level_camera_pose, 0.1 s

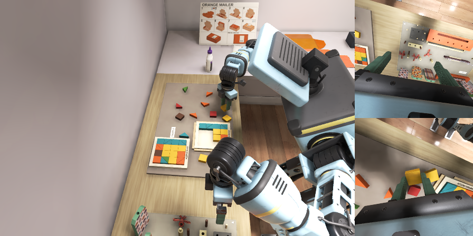R 219 963 1054, 0 100 -1, 47 -1 -88, 36. L 91 706 368, 0 100 0, -11 0 -99, 110. Base. Camera 1831, -3 70 71, 100 4 0
R555741513500600499547499412036 L523677342500600500489500401110 B500500500

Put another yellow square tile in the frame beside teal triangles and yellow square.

R548739504500600499535499406026
